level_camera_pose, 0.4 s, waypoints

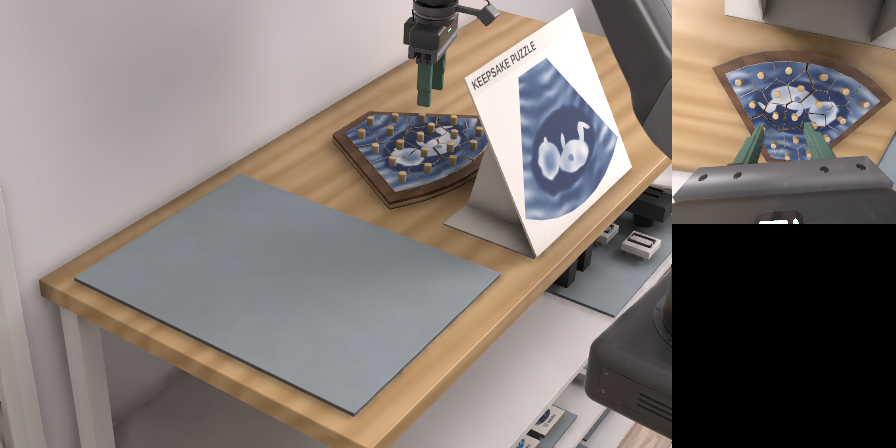R 157 775 1628, 0 100 0, -37 0 -93, 56. Base. Camera 874, 0 53 85, 100 -1 0
R539694657500600500463500407056 B500500500

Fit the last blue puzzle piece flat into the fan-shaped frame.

R535677645500600500439500421110
